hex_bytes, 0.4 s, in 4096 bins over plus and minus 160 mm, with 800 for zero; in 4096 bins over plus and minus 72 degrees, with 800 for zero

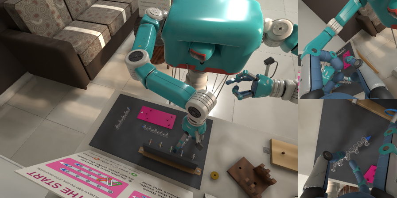R 128 620 275, 0 100 0, -70 0 71, 16, tips 0 -15 123, 95 0 110, 0 15 123, -97 0 108. L 267 467 406, -92 16 36, 36 -6 93, 6, tips 0 0 123, 19 0 91, 0 -19 91, -19 0 91. Base. Camera 649, -5 80 60, 100 6 0

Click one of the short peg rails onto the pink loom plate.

81A7FB82F800800800DE7800800800800800800800800800800800800800800800800800800F40800800800800800800800800800800800800800800800
